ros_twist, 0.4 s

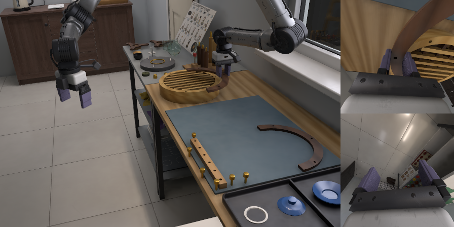R 558 -85 198, 0 0 -100, 0 100 0, 94. L -115 137 107, 0 0 -100, 77 -64 0, 29. Base. Camera 1213 772 669, -72 -51 -46, -56 83 -4

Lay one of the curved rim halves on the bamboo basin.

right_twist: {linear: {x: 0.000, y: 0.000, z: 0.000}, angular: {x: 0.00, y: 0.00, z: 0.00}}
right_gripper: {position: 0.094}
left_twist: {linear: {x: -0.107, y: -0.146, z: -0.019}, angular: {x: 0.00, y: 0.00, z: 0.00}}
left_gripper: {position: 0.000}
cmd_vel: {linear: {x: 0.000, y: 0.000}, angular: {z: 0.000}}
